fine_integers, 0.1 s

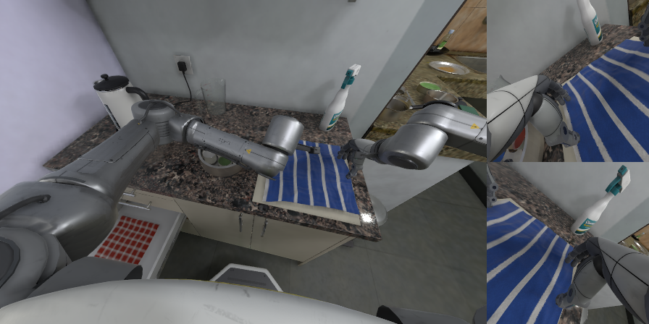R 530 -301 927, 2 0 -100, 100 -2 2, 69, tips 12 8 134, 25 93 136, 6 94 135, -11 94 131. L 537 -63 929, 2 0 -100, -100 3 -2, 69, tips 12 -9 134, 25 -93 135, 6 -93 135, -11 -94 131. Base. Camera 131 8 1379, 63 9 -77, 13 -99 0
53005,-30093,92743,22392,21841,219,6894,1169,836,13374,2475,9329,13558,644,9370,13532,-1126,9431,13132,53679,-6304,92878,-21784,22412,-213,6853,1173,-864,13378,2503,-9327,13550,624,-9348,13529,-1145,-9399,13126,0,0,0

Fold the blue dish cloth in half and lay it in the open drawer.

52886,-30015,91030,22391,21842,227,6867,1151,827,13370,2472,9349,13558,644,9324,13531,-1130,9391,13131,53472,-6338,90986,-21790,22416,-211,6882,1134,-847,13372,2501,-9345,13549,621,-9366,13531,-1142,-9417,13126,0,1,0
